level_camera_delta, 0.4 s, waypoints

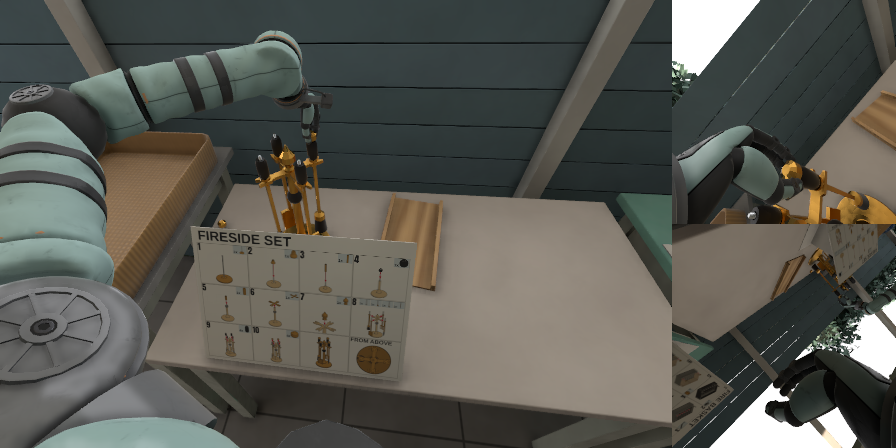R 598 381 49, 73 2 68, -68 5 73, 16, tips 13 25 105, 20 54 105, 6 53 105. L -70 363 592, -1 100 -1, -18 -1 -98, 16, tips 13 -24 104, 20 -54 106, 5 -52 105. Base. Head 32 44. Camera 699, -3 74 68, 100 4 0

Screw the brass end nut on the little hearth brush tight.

R500500500500500500499t500500500i500500500m500500500 L500500500499593499485t501481493i498512496m500508497 B500500500 E499500
